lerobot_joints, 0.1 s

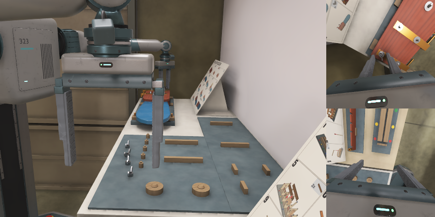R joints 100 55 -92 87 -85 96 -73, 642 -418 177, 0 0 -100, -96 -28 0, 128. L joints 96 98 -96 73 89 -90 -58, 340 838 82, -1 0 -100, -56 -83 0, 43. Torso joints 642. Base. Camera 837 -777 360, -29 93 -24, 95 30 2
{"right_j1.pos": 100.2, "right_j2.pos": 55.0, "right_j3.pos": -92.5, "right_j4.pos": 87.5, "right_j5.pos": -84.6, "right_j6.pos": 95.9, "right_j7.pos": -73.4, "right_grip.pos": 100, "left_j1.pos": 96.2, "left_j2.pos": 97.6, "left_j3.pos": -96.3, "left_j4.pos": 73.1, "left_j5.pos": 89.2, "left_j6.pos": -89.8, "left_j7.pos": -58.3, "left_grip.pos": 34, "t1.pos": 642.0, "forward.pos": 0.0, "left.pos": 0.0, "turn_left.pos": 0.0}

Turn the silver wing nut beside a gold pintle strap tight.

{"right_j1.pos": 99.9, "right_j2.pos": 55.0, "right_j3.pos": -92.3, "right_j4.pos": 87.5, "right_j5.pos": -84.8, "right_j6.pos": 95.8, "right_j7.pos": -73.4, "right_grip.pos": 100, "left_j1.pos": 99.5, "left_j2.pos": 95.0, "left_j3.pos": -99.5, "left_j4.pos": 63.9, "left_j5.pos": 89.2, "left_j6.pos": -89.8, "left_j7.pos": -61.6, "left_grip.pos": 34, "t1.pos": 643.1, "forward.pos": -0.1, "left.pos": 0.0, "turn_left.pos": 0.0}
